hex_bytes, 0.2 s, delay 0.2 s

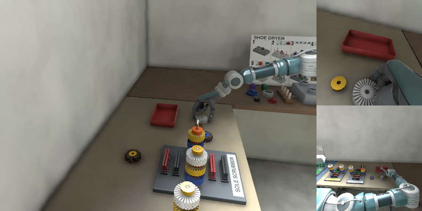R 209 519 908, -16 93 -34, -91 0 42, 38, tips 15 9 125, 15 81 126, 7 43 74, -10 40 66, -21 39 59. Base. Camera 538, 0 45 89, 100 -1 0

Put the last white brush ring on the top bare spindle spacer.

8047FF7E7800800800C927FF82A7F47FE7DE7F48008008008018007F3800800800800800800
